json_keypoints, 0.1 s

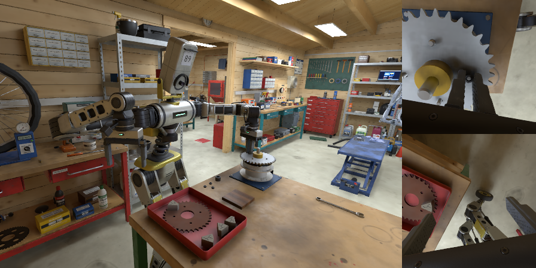R 239 -437 212, 0 0 -100, -86 -51 0, 110. L 451 162 135, 0 0 -100, -93 36 0, 12. Base. Camera 826 -851 500, -54 80 -26, 82 57 3
{"right": {"points": [238.4, -437.3, 331.6, 294.6, -403.8, 211.8, 183.2, -470.4, 211.3]}, "left": {"points": [451.3, 161.8, 254.6, 436.0, 167.5, 134.6, 466.1, 156.0, 134.5]}, "base": [0.0, 0.0, 0.000]}

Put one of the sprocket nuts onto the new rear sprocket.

{"right": {"points": [238.5, -437.3, 331.5, 294.7, -403.9, 211.7, 183.2, -470.4, 211.2]}, "left": {"points": [451.4, 161.9, 253.5, 442.3, 166.4, 133.5, 460.1, 157.1, 133.5]}}
